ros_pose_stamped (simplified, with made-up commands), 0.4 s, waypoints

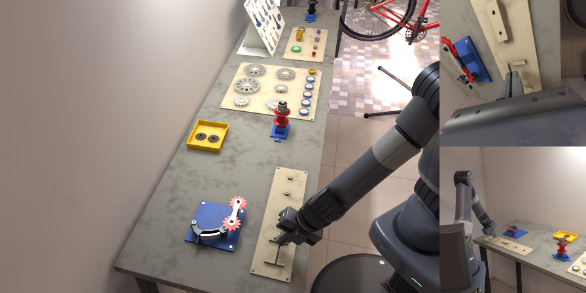R 442 -173 48, 31 -34 -89, -61 65 -46, 3. Base. Camera 838 255 929, -34 -66 -67, -87 49 -4
pose: {position: {x: 0.4418, y: -0.1725, z: 0.0479}, orientation: {x: -0.359, y: 0.903, z: -0.220, w: 0.083}}
gripper: {position: 0.0029}
base: {forward: 0.0000, left: 0.0000, turn_left: 0.000}

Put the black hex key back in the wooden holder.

pose: {position: {x: 0.4361, y: -0.1676, z: 0.0350}, orientation: {x: -0.363, y: 0.915, z: -0.164, w: 0.063}}
gripper: {position: 0.0004}
base: {forward: -0.0001, left: -0.0002, turn_left: 0.000}
